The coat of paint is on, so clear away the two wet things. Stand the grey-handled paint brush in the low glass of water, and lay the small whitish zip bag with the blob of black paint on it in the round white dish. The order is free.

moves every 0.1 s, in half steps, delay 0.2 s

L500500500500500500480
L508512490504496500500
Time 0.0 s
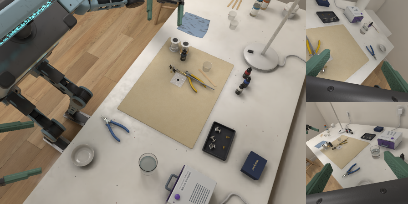C560 R431641299588532535534508406110e337684269 L512651419498548412407466484110e479684502

L521528473513488499464
L532542458519482497500
L541552453522478498473
L548558453524474497500
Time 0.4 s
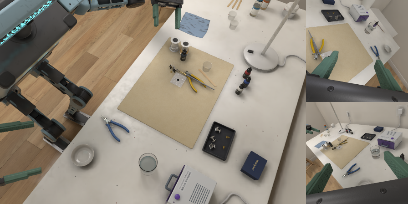C560 R431641299588532535534508406110e337684268 L518658412507557418409470471063e481683499

L552556455524474497474
L554556458524474497500
L558556461526472496484
L560556464525472494500
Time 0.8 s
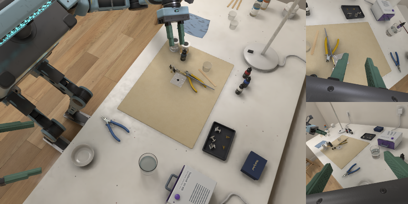C560 R431641299588532535534508406110e337684268 L529671402523571433416479449023e486682490

L561556466522472493500
L565558468522472493500
L566558470523472492500
L567560471522472493500
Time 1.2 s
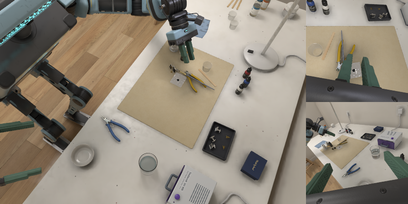C560 R431641299588532535534508406110e337684269 L543684395539579453428494430020e490682479

L567562471522472493500
L559554477519478493500
L543540482515482493500
L525526491507488496500
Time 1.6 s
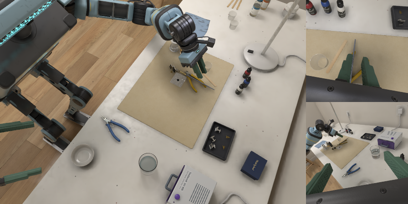C560 R431641299588532535534508406110e337684268 L555695389549583472441507420020e492682465

L510510496
hold
L500500500
hold
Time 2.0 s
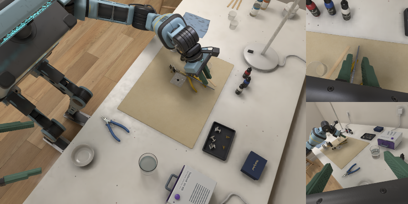C560 R431641299588532535534508406110e337684269 L559698388552583477445511417020e493682461

L507512496
L516528492
L520536490
L520532490
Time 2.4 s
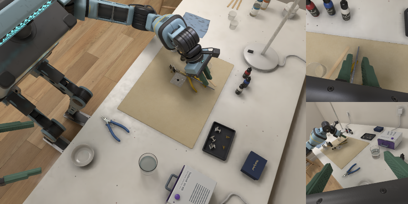C560 R431641299588532535534508406110e337684269 L560701387552583477445511417020e493683460

L515524493503500501500
L510518496
L505510497
hold
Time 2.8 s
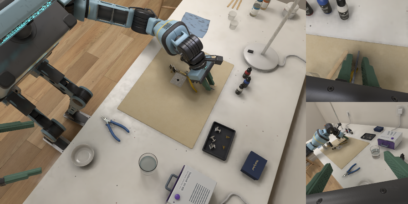C560 R431641299588532535534508406110e337684269 L564707385551583478445512417020e492684457

hold
L500500500499500498480
hold
hold
hold
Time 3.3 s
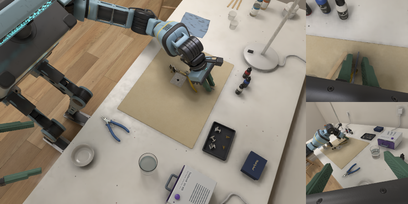C560 R431641299588532535534508406110e337684268 L564707385552583478445512417006e492684457

hold
hold
L496484500499500503509
L494466502
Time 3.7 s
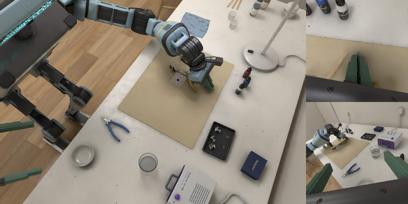C560 R431641299588532535534508406110e337684268 L564707385552583477445512417003e492684457

L490448504
L489442505
L493462504
L498488501500502500500
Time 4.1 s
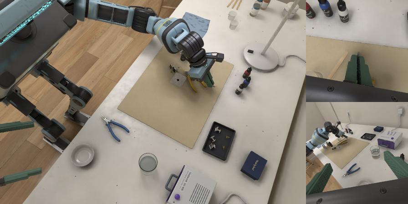C560 R431641299588532535534508406110e337684268 L562699386551583477445511417003e493680457

hold
hold
R500498500 L500498500
R498488501e487480501 L500486500e497488499
